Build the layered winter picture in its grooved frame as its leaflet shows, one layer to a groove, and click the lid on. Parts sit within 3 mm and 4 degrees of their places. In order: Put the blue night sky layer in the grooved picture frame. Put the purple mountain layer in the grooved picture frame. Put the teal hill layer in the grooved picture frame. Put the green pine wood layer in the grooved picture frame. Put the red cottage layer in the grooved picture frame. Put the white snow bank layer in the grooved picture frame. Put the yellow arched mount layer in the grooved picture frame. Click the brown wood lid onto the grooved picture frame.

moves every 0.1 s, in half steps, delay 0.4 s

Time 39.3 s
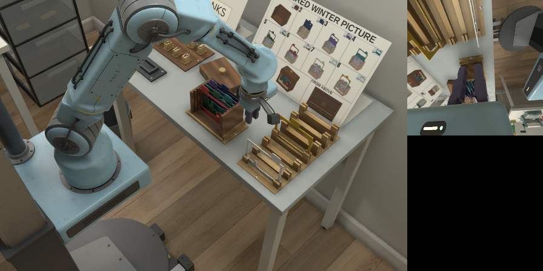C550 R528718446500600501427500432015e471612421

R527528460
R514530479
R507526496
R503520501
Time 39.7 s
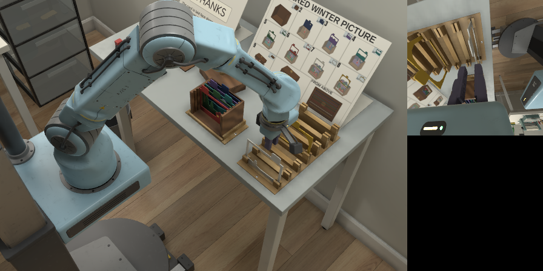C550 R539725430500600501427500432015e480620412

hold
R501504502
hold
hold
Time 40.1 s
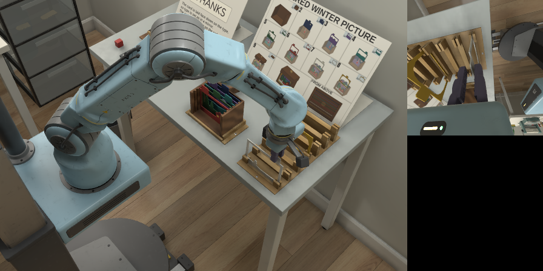C550 R542731426500600501427500432015e485624409

R500500500500500500485
hold
hold
hold
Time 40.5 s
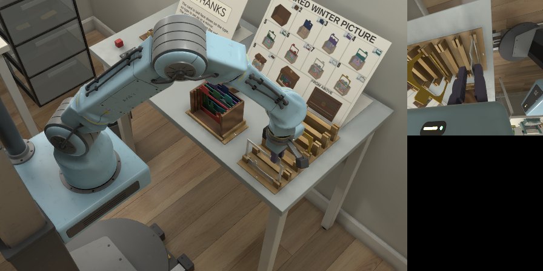C550 R542732426500600501427500432015e485625409

hold
hold
hold
hold
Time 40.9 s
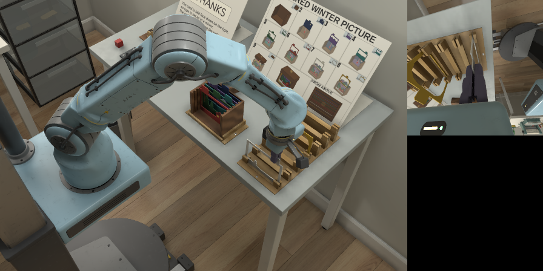C550 R542732426500600501427500432001e485625409

R500482500
R499464503
R491450511
R481442525
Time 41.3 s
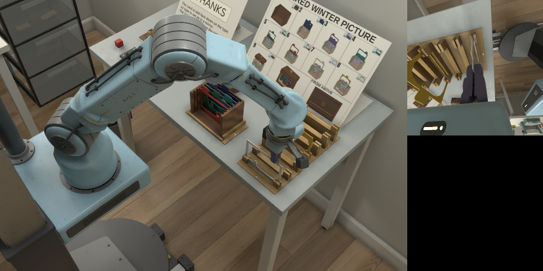C550 R542732426500600501427500432001e485625409

R466432538
R455424550
R445424559497500499500
R443432564
